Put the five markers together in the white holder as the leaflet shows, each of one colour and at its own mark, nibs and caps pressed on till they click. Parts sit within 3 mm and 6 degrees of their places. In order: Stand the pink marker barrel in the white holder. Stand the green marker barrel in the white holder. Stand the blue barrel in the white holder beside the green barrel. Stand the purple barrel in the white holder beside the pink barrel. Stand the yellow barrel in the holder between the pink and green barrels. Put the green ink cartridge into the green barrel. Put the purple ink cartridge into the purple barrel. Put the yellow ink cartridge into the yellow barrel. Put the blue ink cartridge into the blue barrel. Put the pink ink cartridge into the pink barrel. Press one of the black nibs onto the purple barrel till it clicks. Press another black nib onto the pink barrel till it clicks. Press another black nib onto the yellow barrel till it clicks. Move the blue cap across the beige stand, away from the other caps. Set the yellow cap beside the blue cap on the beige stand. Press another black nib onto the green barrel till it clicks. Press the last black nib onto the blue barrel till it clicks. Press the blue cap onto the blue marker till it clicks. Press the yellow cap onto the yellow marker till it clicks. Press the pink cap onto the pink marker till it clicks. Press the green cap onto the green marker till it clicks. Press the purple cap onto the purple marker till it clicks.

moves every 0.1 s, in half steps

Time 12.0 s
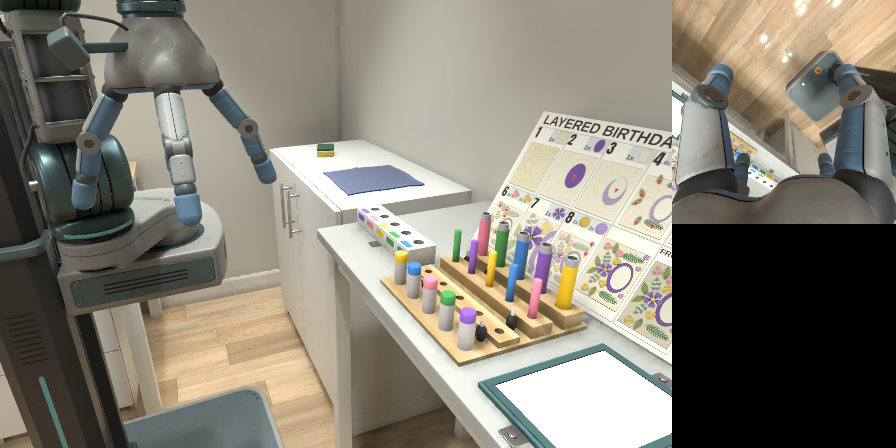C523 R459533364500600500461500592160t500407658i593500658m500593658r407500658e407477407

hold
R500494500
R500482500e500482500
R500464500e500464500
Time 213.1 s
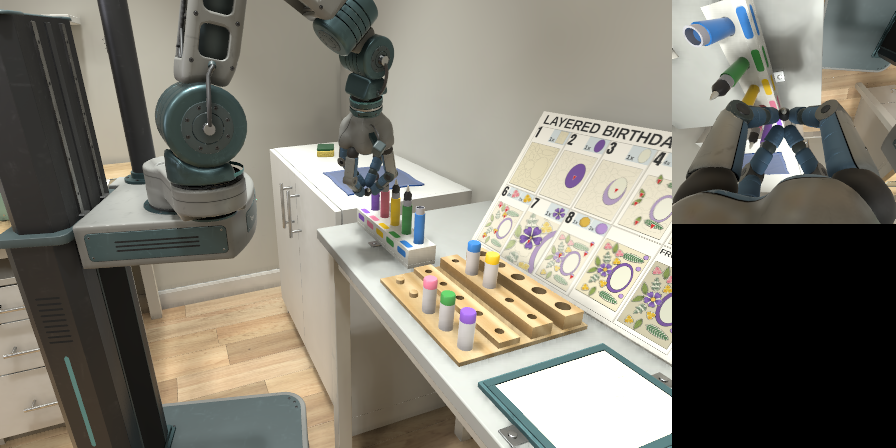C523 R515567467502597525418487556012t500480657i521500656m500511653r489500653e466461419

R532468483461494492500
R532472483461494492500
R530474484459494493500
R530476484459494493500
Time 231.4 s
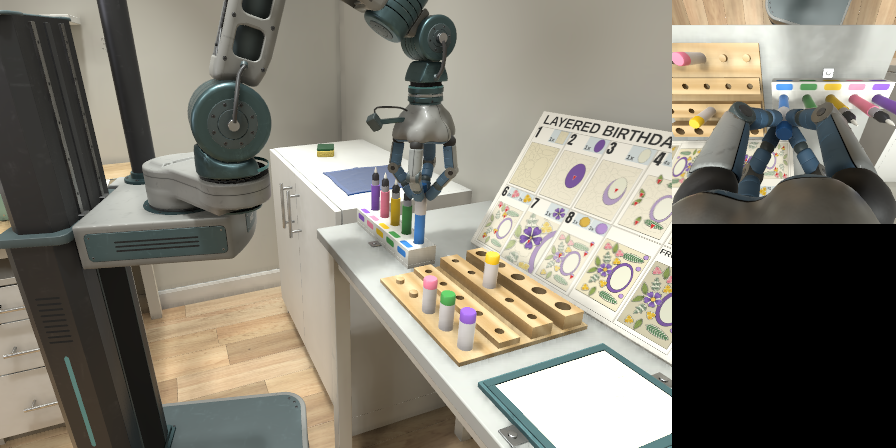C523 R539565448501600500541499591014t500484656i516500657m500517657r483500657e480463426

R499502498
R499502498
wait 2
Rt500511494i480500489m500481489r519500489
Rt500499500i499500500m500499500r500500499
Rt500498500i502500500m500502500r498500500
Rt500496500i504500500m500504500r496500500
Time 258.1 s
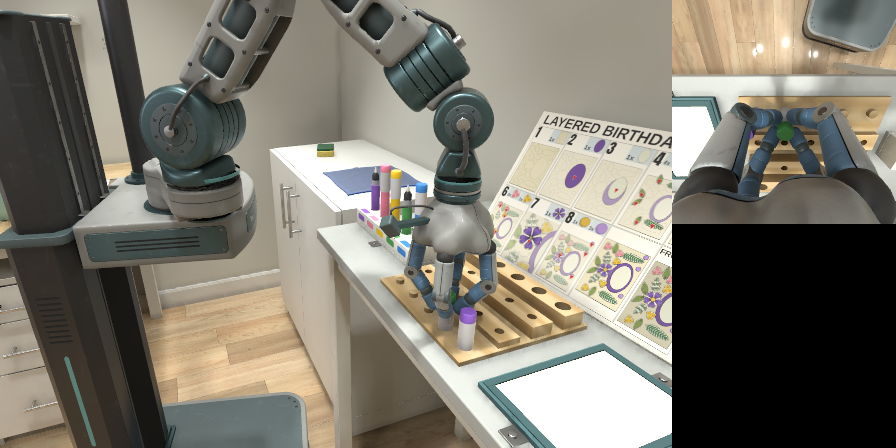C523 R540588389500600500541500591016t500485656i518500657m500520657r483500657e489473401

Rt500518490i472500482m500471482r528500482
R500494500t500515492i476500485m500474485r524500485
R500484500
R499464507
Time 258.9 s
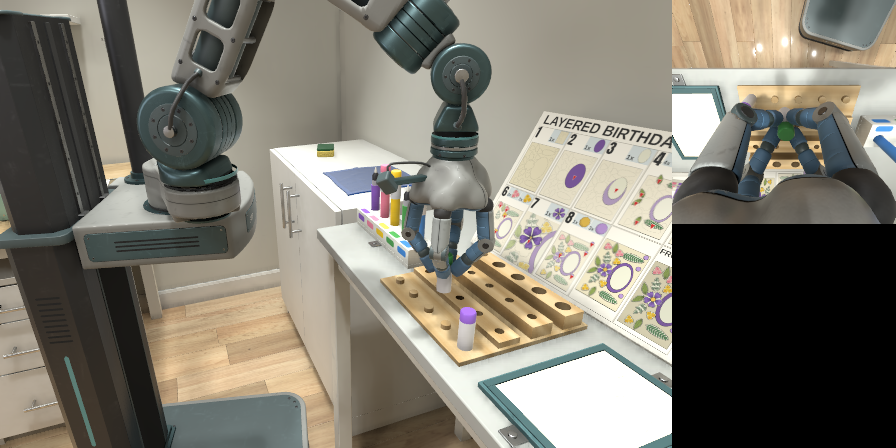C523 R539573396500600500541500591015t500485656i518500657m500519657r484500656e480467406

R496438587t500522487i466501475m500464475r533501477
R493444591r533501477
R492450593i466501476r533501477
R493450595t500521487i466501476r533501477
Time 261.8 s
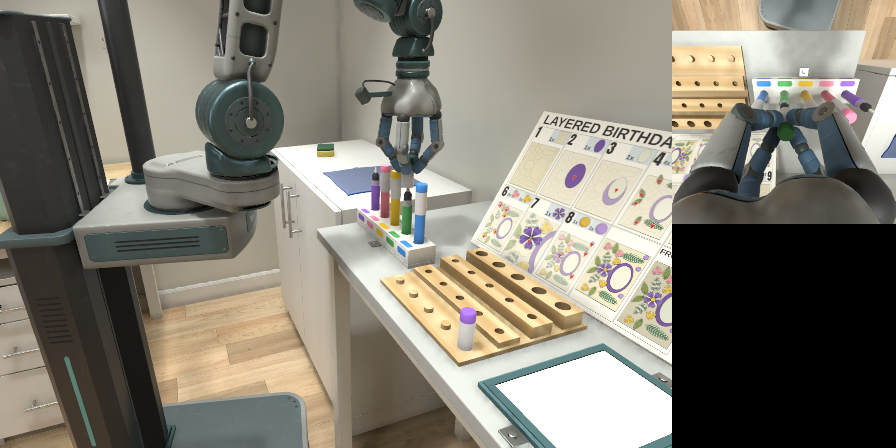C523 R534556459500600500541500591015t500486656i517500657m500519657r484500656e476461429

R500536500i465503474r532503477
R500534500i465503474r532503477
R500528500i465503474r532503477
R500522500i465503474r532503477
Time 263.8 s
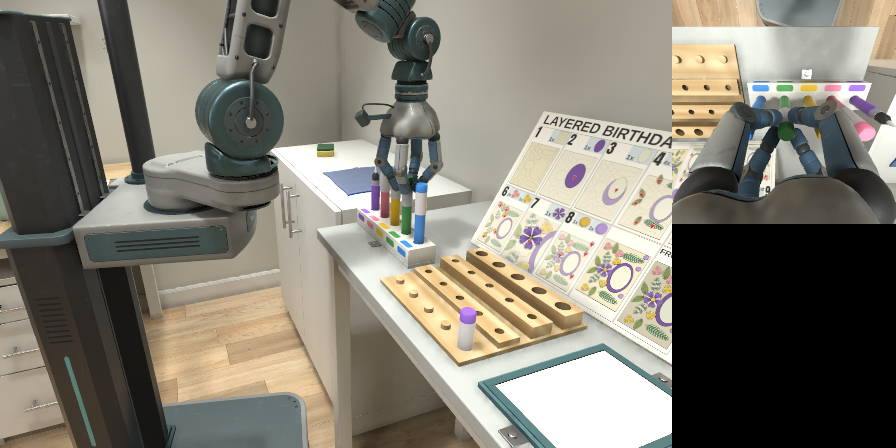C523 R534565459500600500541500591020t500483656i521500657m500522657r482500656e480462431

Ri503500500m500503500
Rt500496500m500501500r497500500
Rt500496501i501500501r496500501
Rt500496502i501500501m500500501
Rr497500501
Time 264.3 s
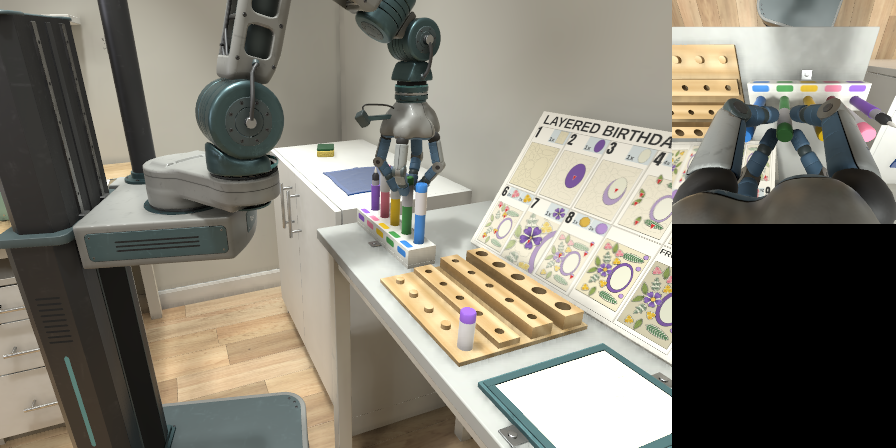C523 R534565459500600500541500591030t500476657i524500657m500525657r476500657e480462431

Rt500498501i501500500r498500501
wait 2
R500488500
R500474500
R500456500e482498485
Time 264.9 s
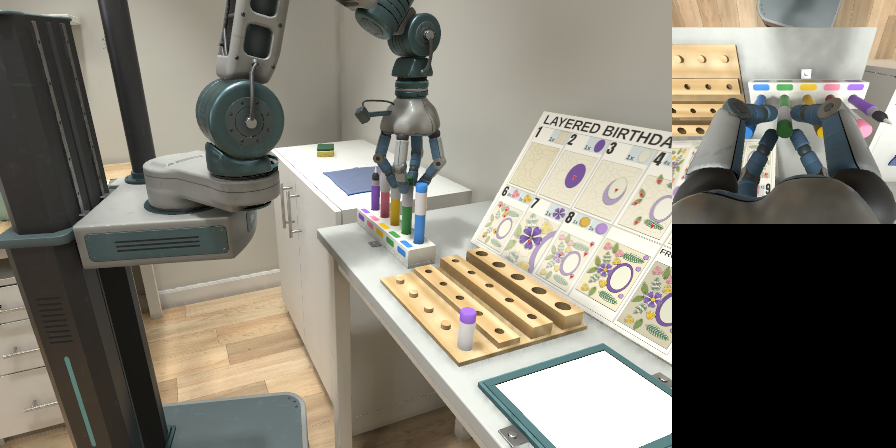C523 R534563459500600500541500591031t500475657i525500657m500525657r475500657e479461430

R502446495
R502450474
R506466453t500498500i501500500m500502500r498500500
R509486429
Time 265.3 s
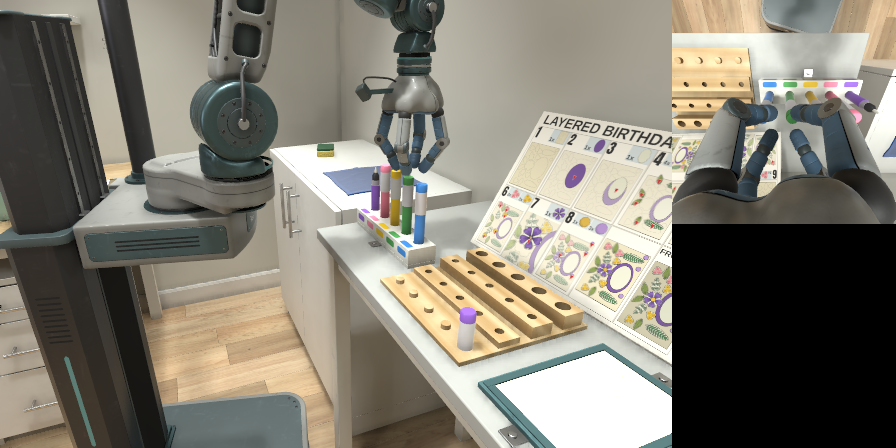C523 R535553454500600500541500591031t500475657i525500657m500525657r475500657e474461426

R512502409m500501500
R511514400i501500500
R512522397
R512528397
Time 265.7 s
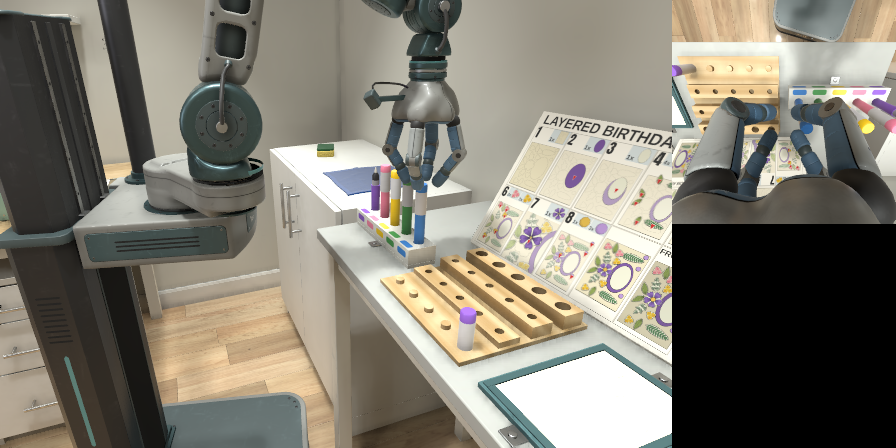C523 R537555434500600500541500591034t500473658i526500657m500526657r473500657e473461419

R512530397
R513528399
R511528400
R511530400
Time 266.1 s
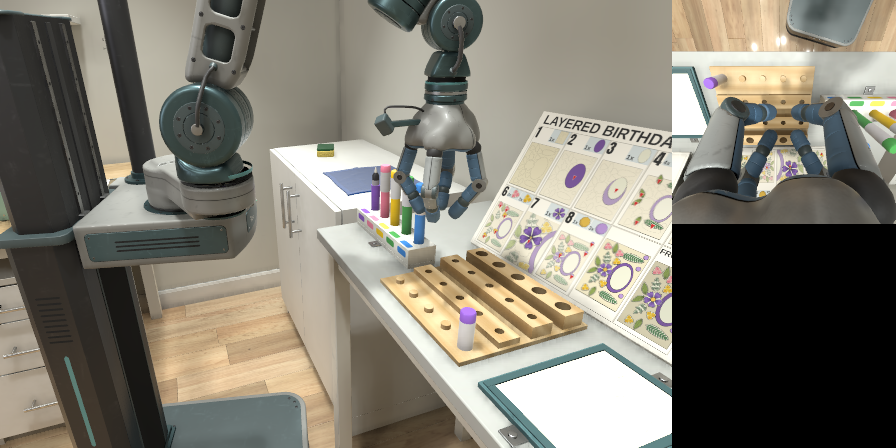C523 R540561413500600501541500591034t500473658i526500657m500526657r473500657e476463413

R512530397
R513532399
R512534402
R509536413
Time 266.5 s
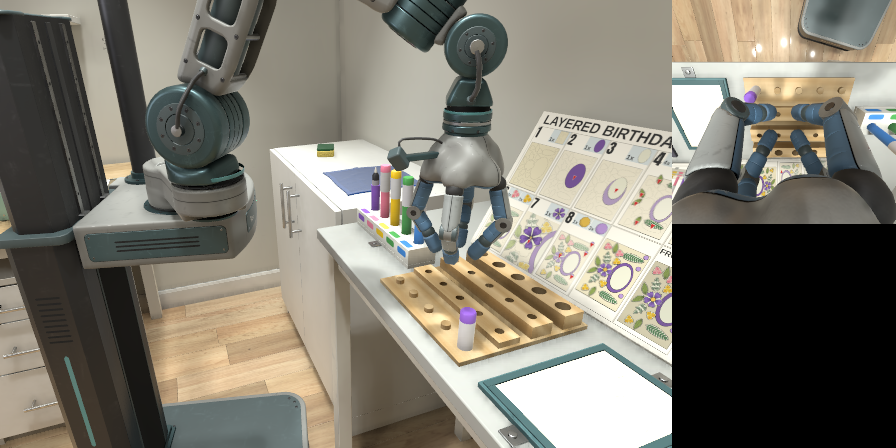C523 R542568391499600501541500591034t500473658i526500657m500526657r473500657e482467405

R508536427
R508532448e515524469
R504528466
R501522481
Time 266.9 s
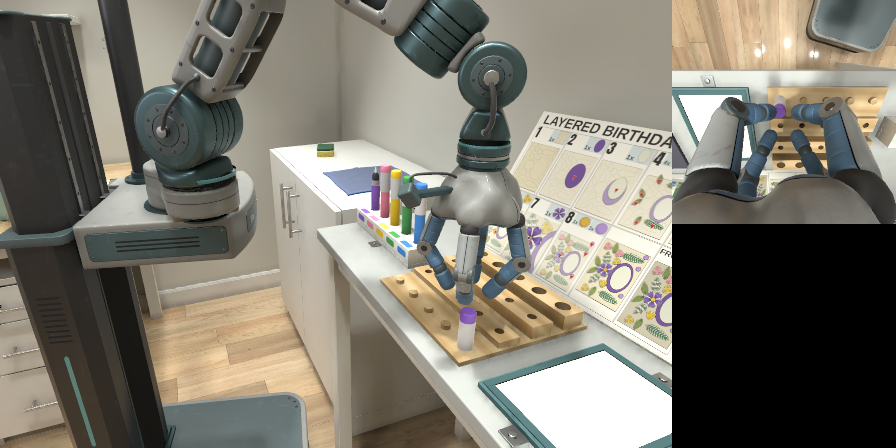C523 R544575379500600500541500591034t500473658i526500657m500526657r473500657e486472398

R502516492
R501508497
R499504498
hold
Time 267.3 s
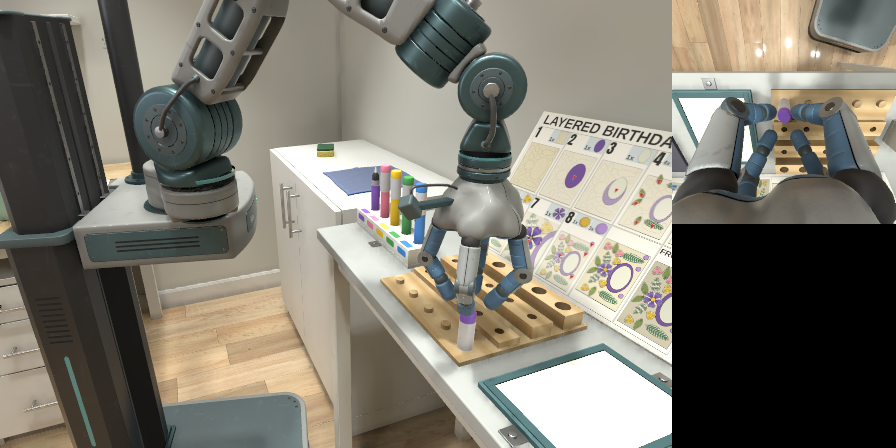C523 R544577378500600500541500591034t500473658i526500657m500526657r473500657e487473397

hold
hold
hold
R501514502
R501528502t500505500i496500500m500495500r505500500
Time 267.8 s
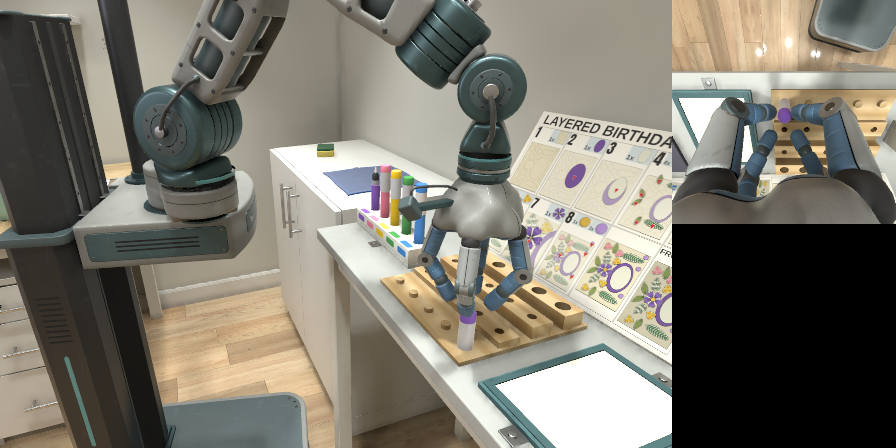C523 R544578378500600500541500591034t500473658i526500657m500526657r473500657e487473397

R501538502
R500540500t500505500i496500500m500495500r505500500
R500534500t500505500i495500500m500495500r505500500
R500522500t500505500m500495500r505500500
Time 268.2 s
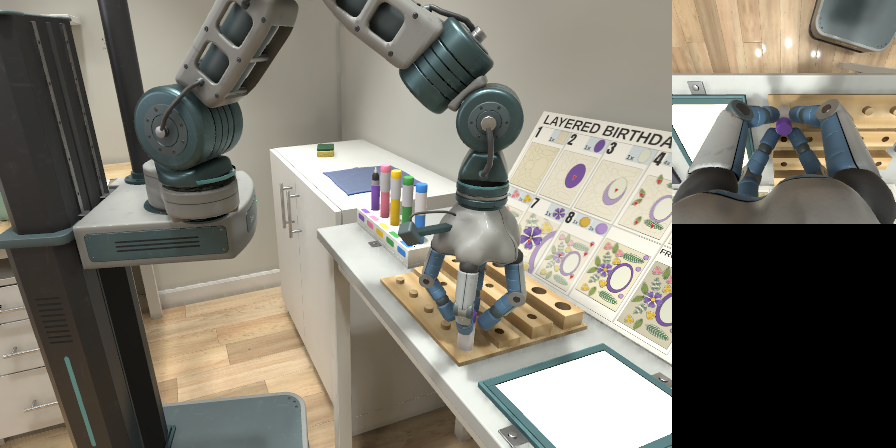C523 R544586378500600500541500591023t500479658i522500657m500521657r479500657e491476396

R500510500t500505500i495500500m500495500r505500500
R500506500t500501500i495500500m500499500r505500500
Rt500505498i494500498m500493497r507500497
Rt500514492i480500489m500478488r520500488
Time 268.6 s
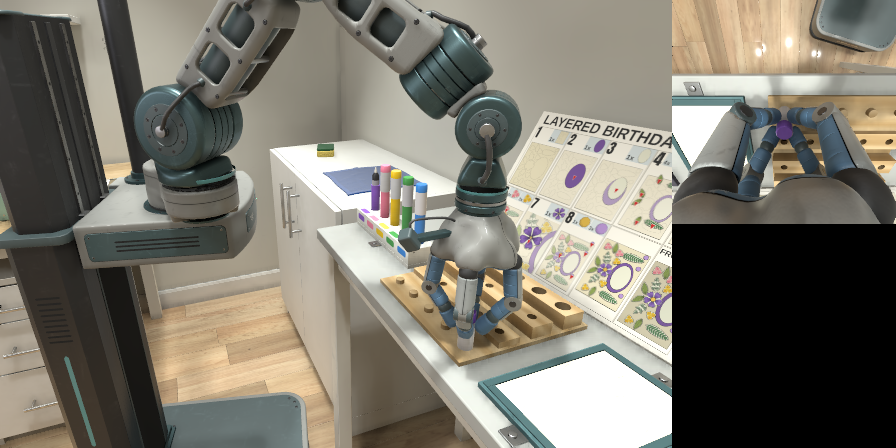C523 R544588378500600500541500591017t500482658i519500658m500519658r482500658e491476396

Rt500523486i468500478m500466478r532500478
Rt500525484i465500474m500463473r535500474
Rr534500476
R500496500t500522486
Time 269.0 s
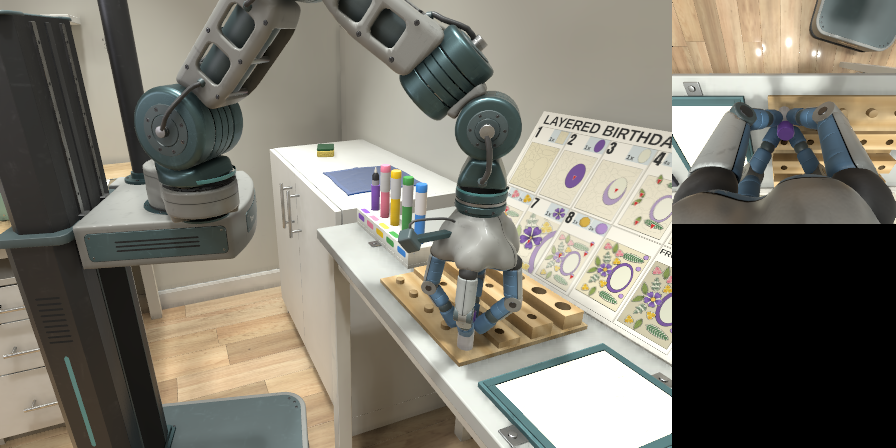C523 R544588378500600500541500591014t500484656i518500657m500518657r484500656e491477396

R500482500i465500475m500464474
R499460503t500522487
R499436510
R496424525
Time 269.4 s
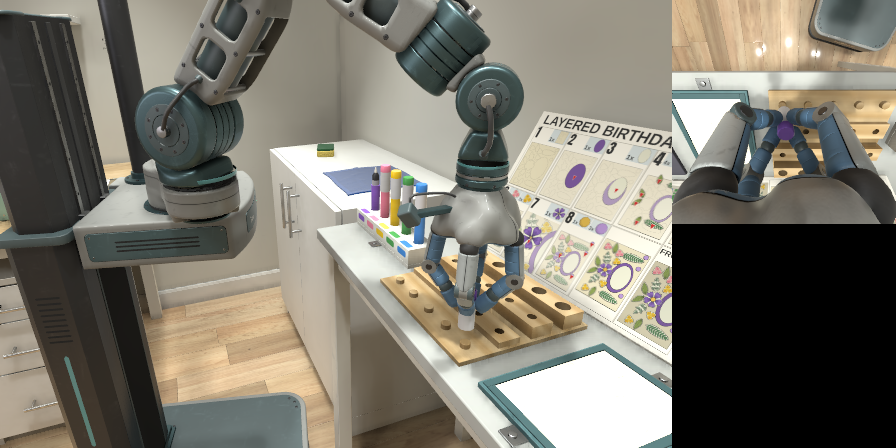C523 R544578379500600500541500591014t500484656i518500657m500518657r484500656e488473397

R490422544
R486430565
R485440584
R483452594
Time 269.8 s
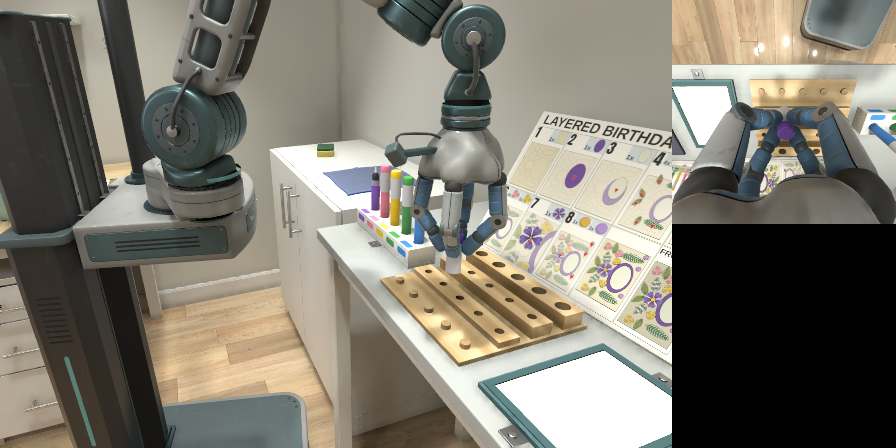C523 R541564394501600500541500591014t500484656i518500657m500518657r484500656e479466405

R481462602
R479468603
R480472605
R480474605t500521487i465501474m501463473r533501477
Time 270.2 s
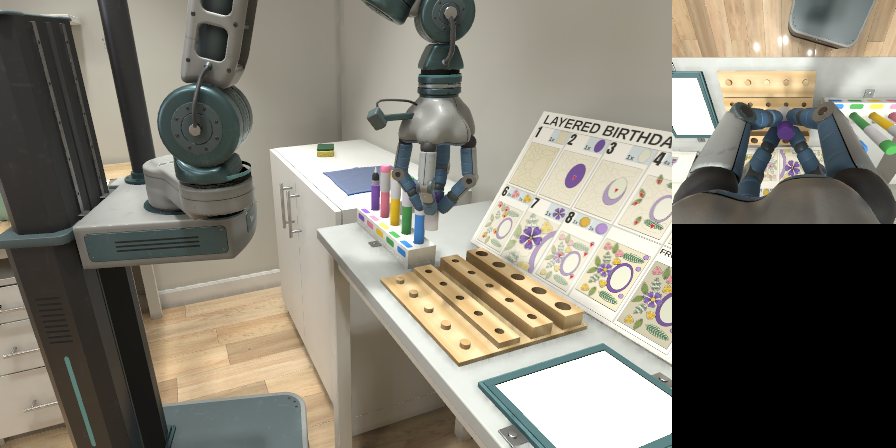C523 R537557416501600499541500591014t500484656i518500657m500518657r484500656e472462413

R480476605
R480476605
R480476605
R478474606t500521488i465501474m501463473r533501477
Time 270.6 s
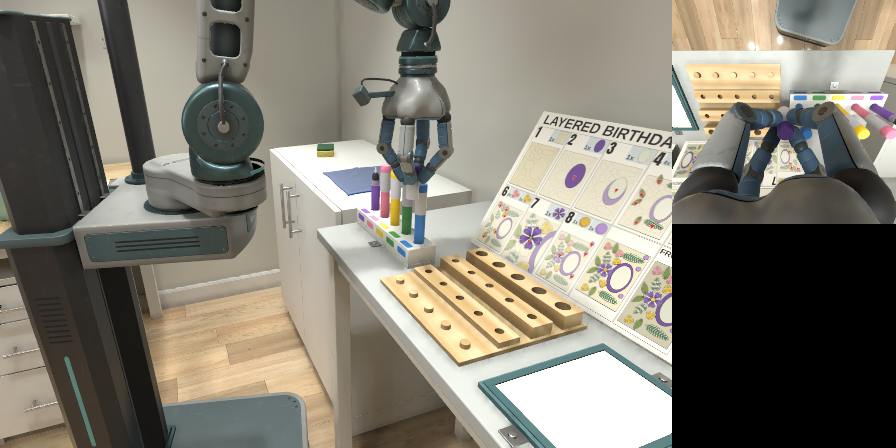C523 R532552438500600499542500591014t500484656i518500657m500518657r484500656e468460419

R478474606i464501474m501463473r533501477e500498516
R480476605i464501474m501463473r533501477
R481476602i465501474m501463473r533501477
R480476605i465502474m501463472r533502477
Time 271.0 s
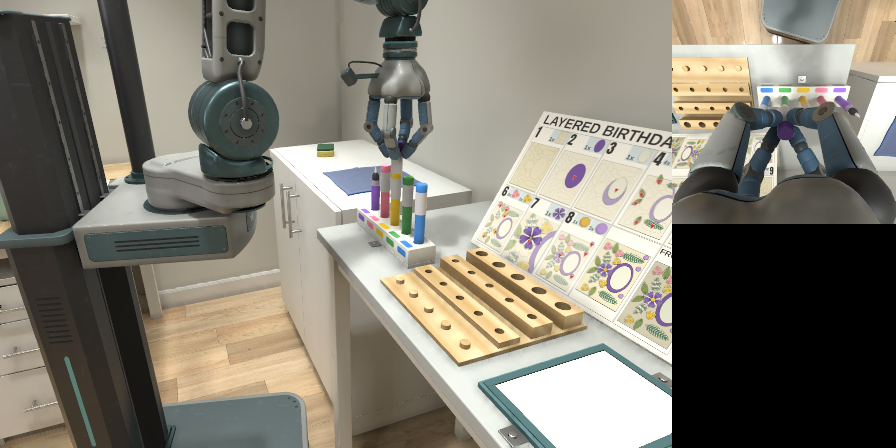C523 R528547460500600499542500591014t500484656i518500657m500518657r484500656e468460424

R480476605i464502474m501463473r532502477
R479480603i464502474m501463473r532502477
R480486605i465502474m501463473r532502477
R480498600i465502474m501463473r532502477
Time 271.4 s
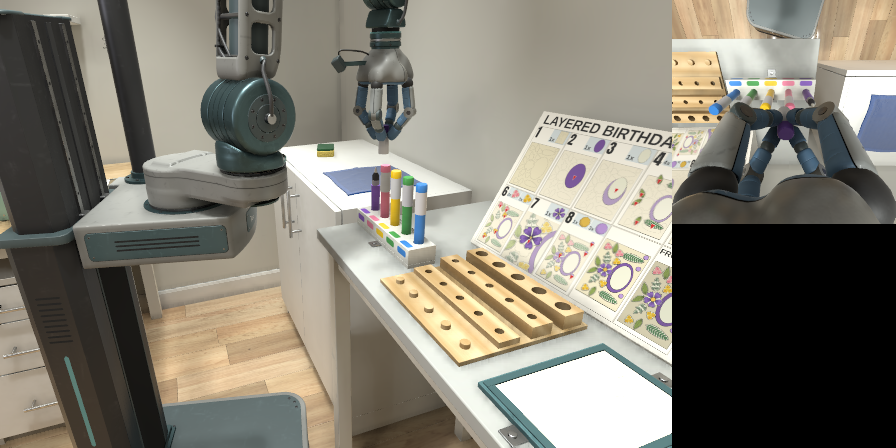C523 R524543482500600500541500591014t500484656i518500657m500518657r484500656e472460432

R482514588i464502474m501463473r532502477
R487528564i464502474m501463473r532502477
R492536539i464502474m501463473r532502477
R496534518i464502474m501463473r532502477
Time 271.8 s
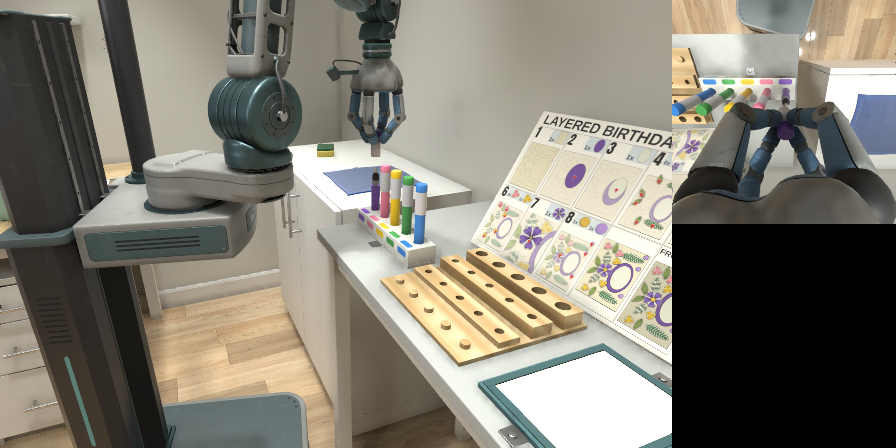C523 R521549494500600499541501591014t500484656i518500657m500518657r484500656e477460441

R499524507i464502474m502463473r532502477
R501516502i464502474m502463473r532502478
R500508500i464502473m502463472r532502477
Ri464502473m502463472r532502477
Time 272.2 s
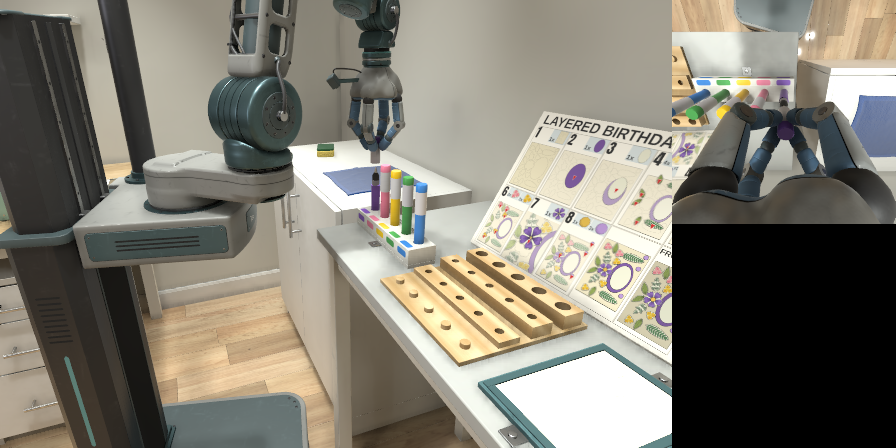C523 R521552494500600500541500591014t500484656i518500657m500518657r484500656e478461443

Ri464502473m502463472r532502477
Ri464502473m502463472r532502477
Ri464502473m502463472r532502477
Rt501521488i464502473m502463472r532502477
Ri464502473m502463472r532502477
Ri464502473m502463472r532502477
R500502500i464502473m502463472r532502477
R500512500i464502473m502463472r532502477
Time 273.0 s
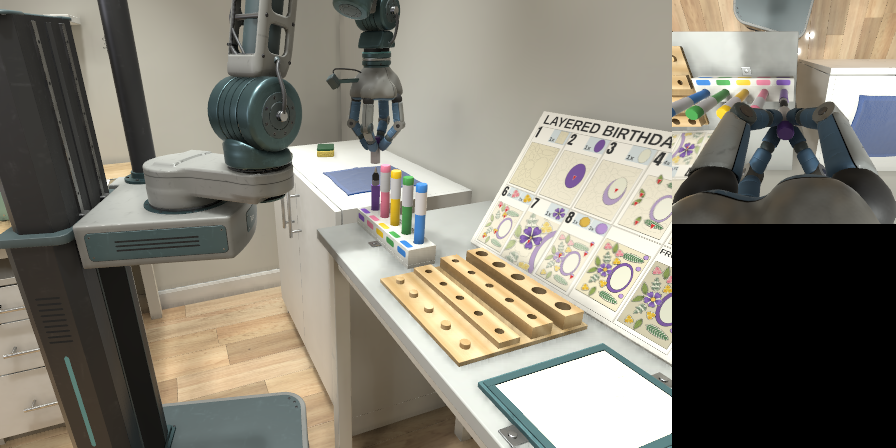C523 R521552494500600500541500591014t500484656i518500657m500518657r484500656e478461442

R499524498t501520488i464502473m502463472r532503477
R499532498i464502473m502463472r532503478
R500536500i464502473m502463472r532503478
R500536500i464502473m502463472r532503478
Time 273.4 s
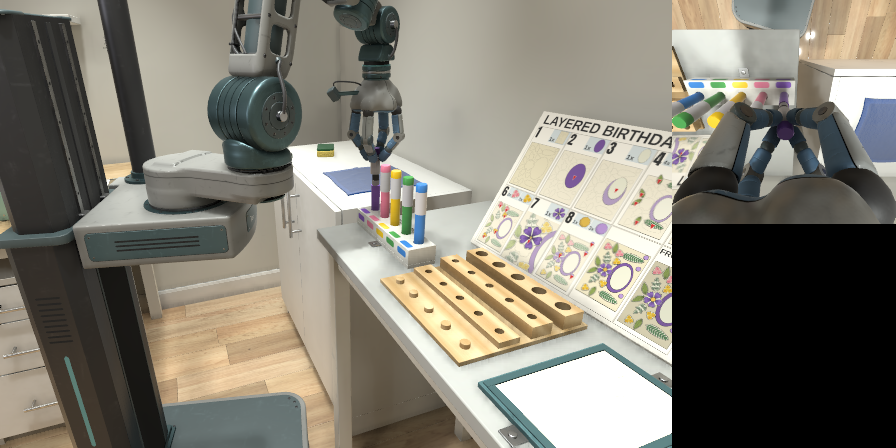C523 R521559494500600500541500591014t500484656i518500657m500517657r484500656e479461444

R500534500i464502473m502463472r532503478
R500528500i464502473m502463472r532503478
R500522500t501520489i464502473m502463472r532503478
R499520498t501520489i464502473m502463472r532503478
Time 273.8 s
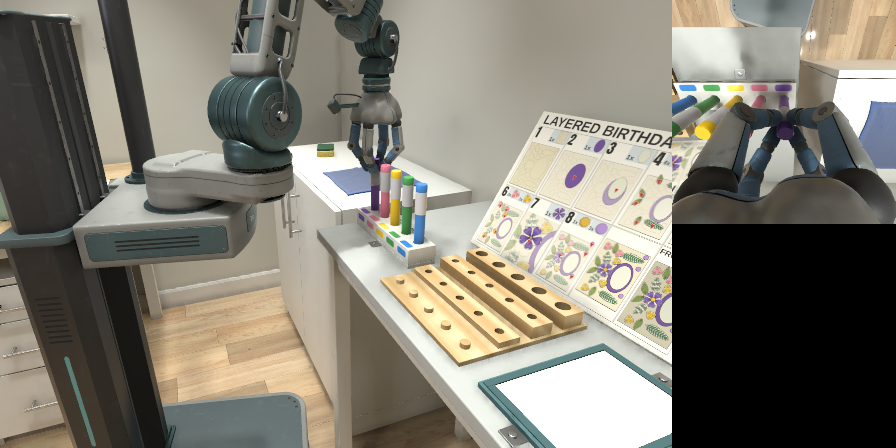C523 R521565494500600500541500591014t500484656i518500657m500517657r484500656e481462447

R499516498t501520489i464503473m502463472r532503478
R499518498t501520489i464503473m502463472r532503478
R500518500i464502473m502463472r532503478
R499518498t500523486i466500476m500465475r534500476
hold
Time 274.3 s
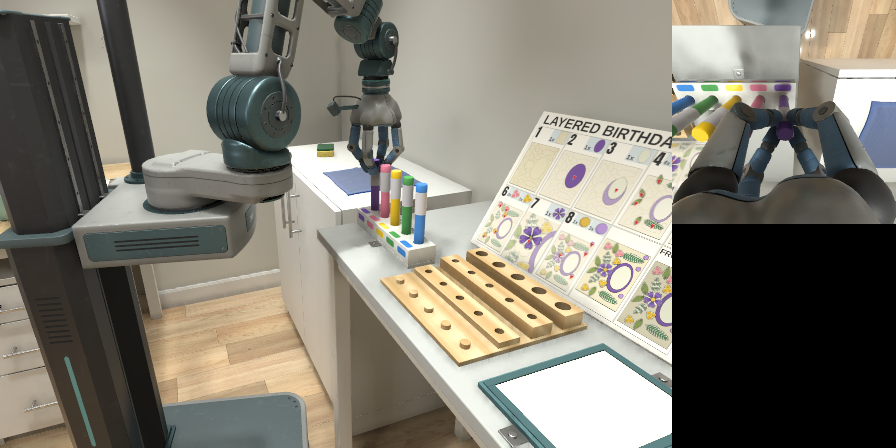C523 R521565494501600501541499591014t500484656i518500657m500517657r485500656e482462447

R501510497
R501502497
R499500498
hold
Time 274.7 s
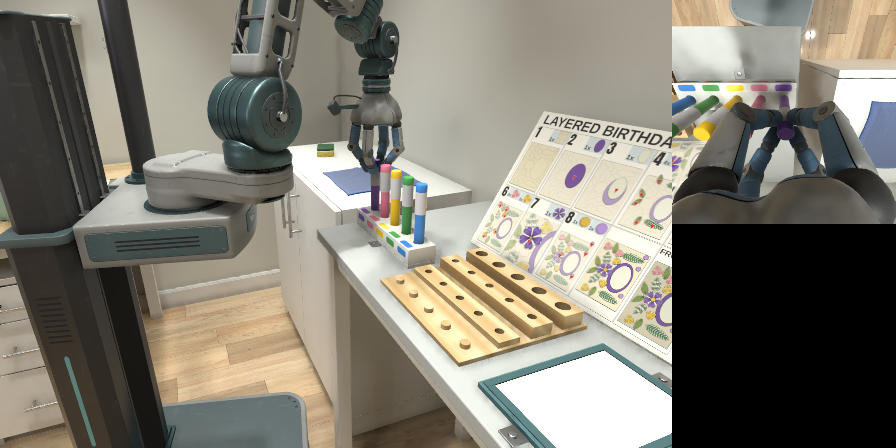C523 R521565494500600500541500591014t500484656i518500657m500518657r485500656e481462446

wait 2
Rt500517490i473500483m500472482r526500483
Rt500506497i490500495m500490495r509500495
Rt500499500i501500500m500501500r499500500
Rt500497500i503500500m500503500r497500500
Rt500495500i505500500m500505500r496500500
Rt500494500i506500500m500505500r493500500
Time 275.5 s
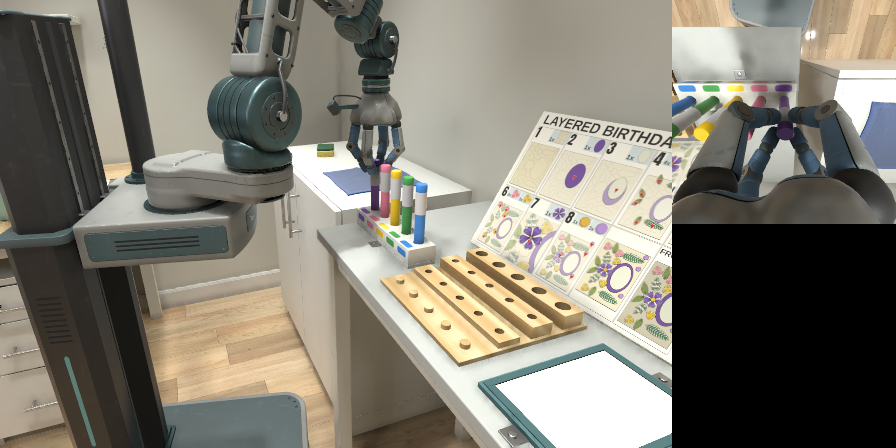C523 R521565494500600500541500591021t500481656i522500657m500521657r481500656e481462447

Rt500494501i504500500m500504500
Rr496500501
hold
hold
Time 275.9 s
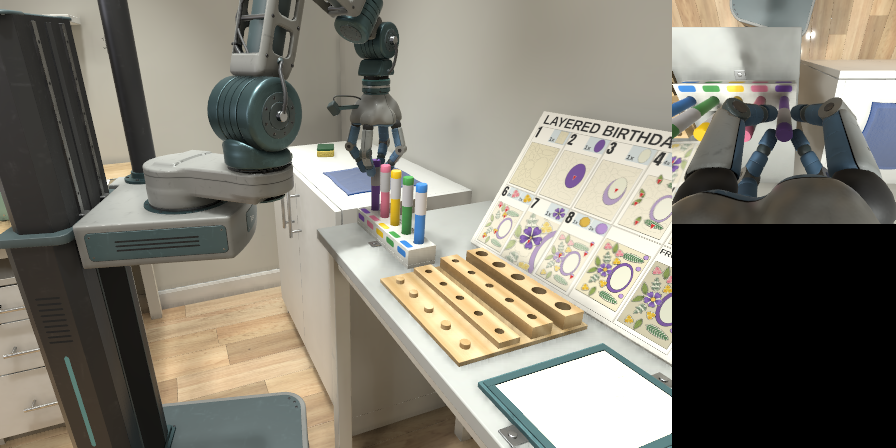C523 R521565494500600500541500591031t500475657i525500657m500525657r475500657e481462447

R500488500
R500474500t500493500i506500500m500507500r493500500
R500452500t500481500i518500500m500518500r481500500
R498434496t500473500i529500500m500529500r470500500
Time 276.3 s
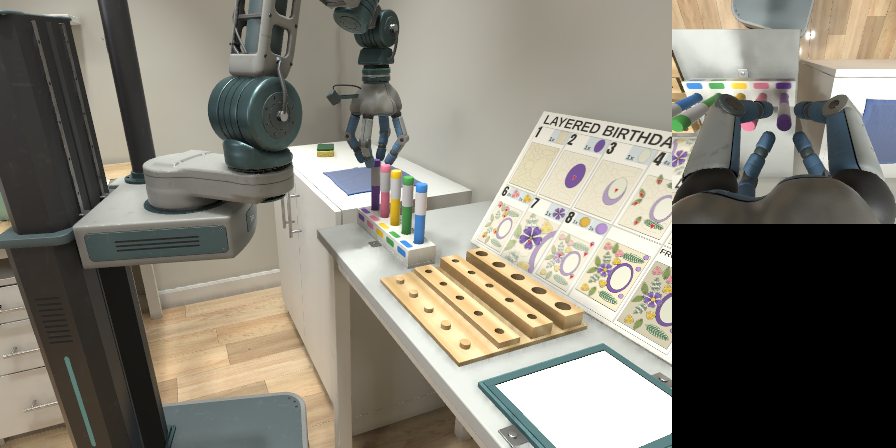C523 R521558494500600500541500591054t500463657i535500657m500535658r465500658e480462445

R493422483t500467500i536500500m500536500r464500500
R484424468t500463500i539500500m500539500r461500500
R474432448
R465442433
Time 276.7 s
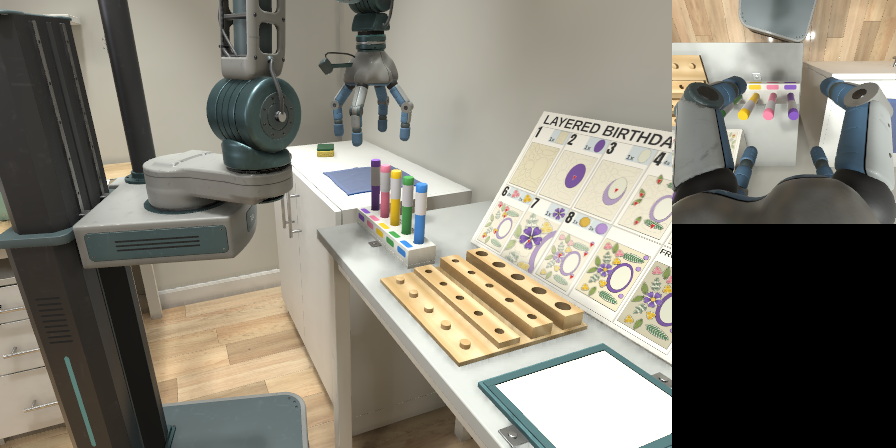C523 R517543486500600500541499591134t500423658i576500658m500576658r424500658e472459435

R458454420r494500499
R456464417
R459476422
R464484431
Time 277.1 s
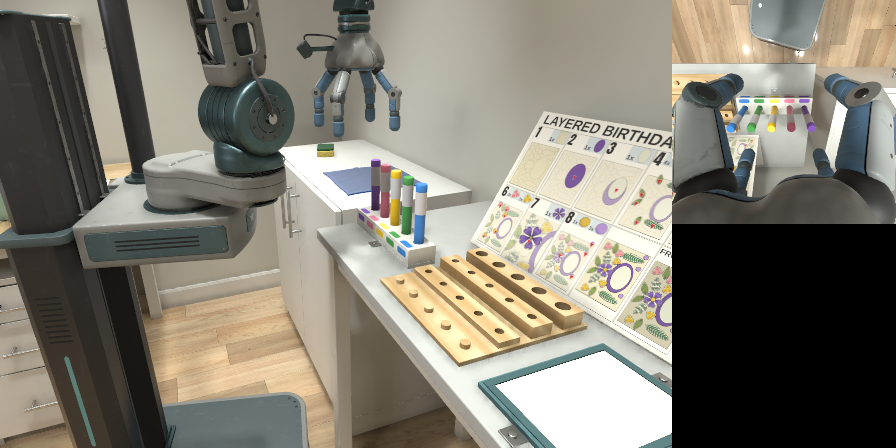C523 R508536470501600501541499591139t500421658i579500657m500579658r421500658e460460419

R473490447
R479494461
R486496475
R493498483
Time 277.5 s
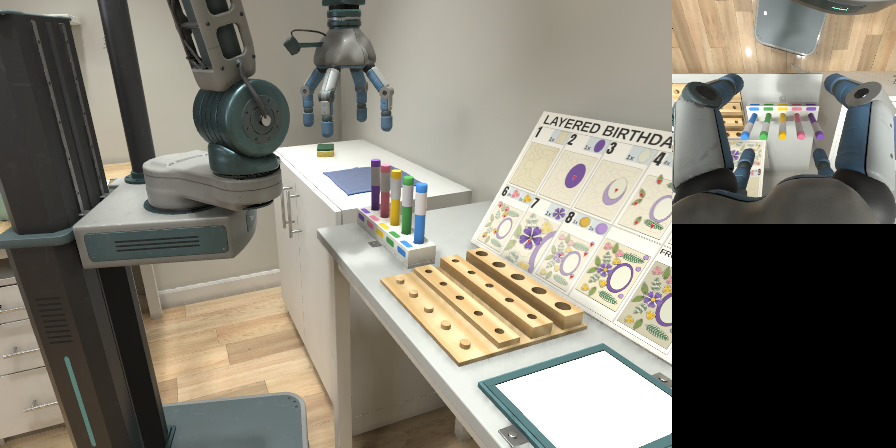C523 R504534462500600500541500591139t500421658i579500657m500579658r421500658e453461412

R498498492
R498500496
hold
hold
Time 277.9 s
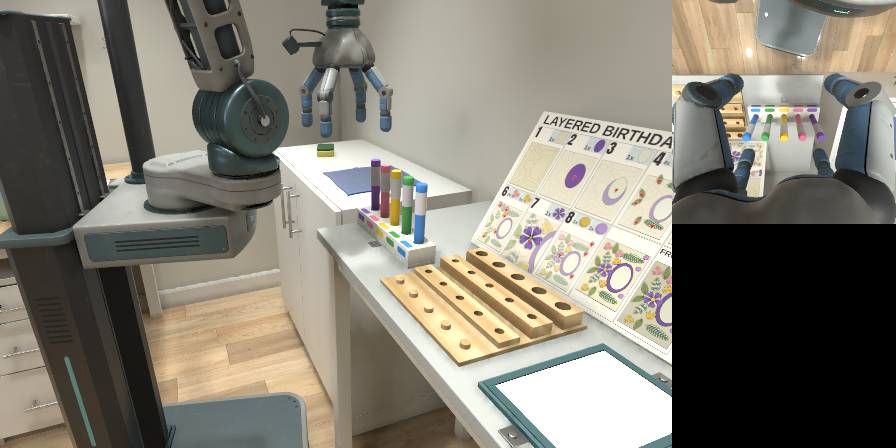C523 R504534461500600500541500591139t500421658i579500657m500579658r421500658e452461412

hold
hold
hold
hold
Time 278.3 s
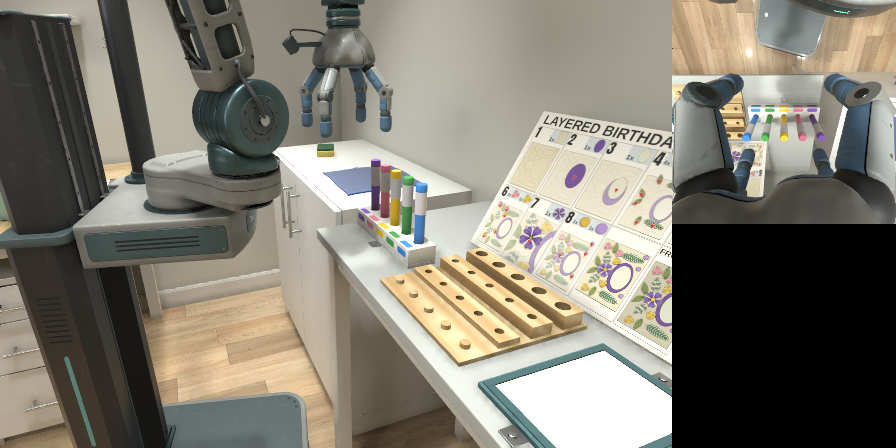C523 R504534461500600500541500591139t500421658i579500657m500579658r421500658e452461412

hold
hold
hold
hold
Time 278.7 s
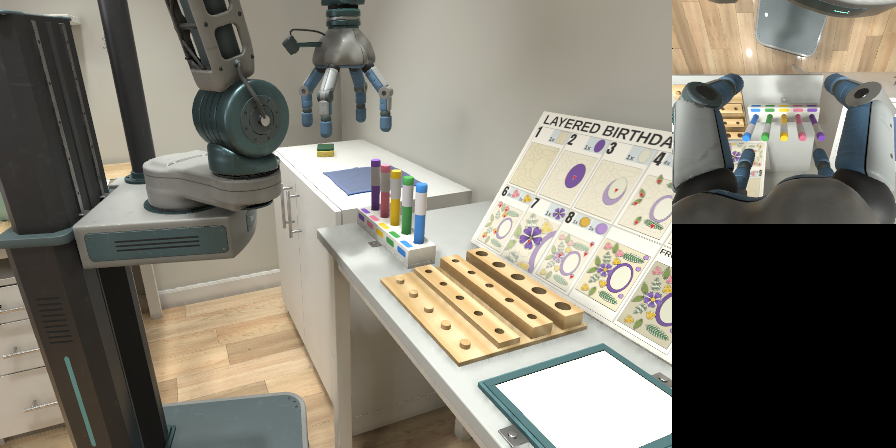C523 R504534461500600500541500591139t500421658i579500657m500579658r421500658e452461412

done
